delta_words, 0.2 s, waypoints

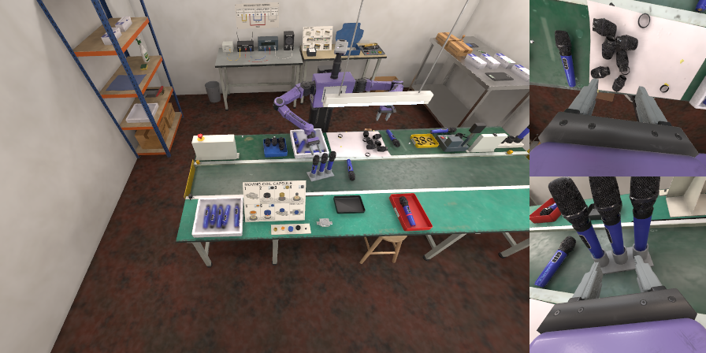R 394 1354 1361, 25 45 -86, -96 0 -28, 58. L 940 1203 1591, 0 100 0, -100 0 2, 66. Base. Camera 1481, -2 77 64, 100 2 0

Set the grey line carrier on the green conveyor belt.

R left 3 up 17 away 12 tipaway 0 L right 0 B500500500
